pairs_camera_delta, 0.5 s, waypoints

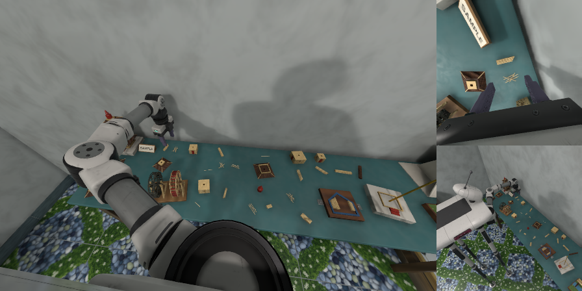R -269 -34 785, 1 68 74, 31 -70 64, 64. Base. Camera 638, 0 -67 -74

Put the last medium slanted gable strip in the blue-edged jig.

position x=-36 y=+3 z=+28 rotation rx=+0.2 ry=+0.0 rz=+0.4
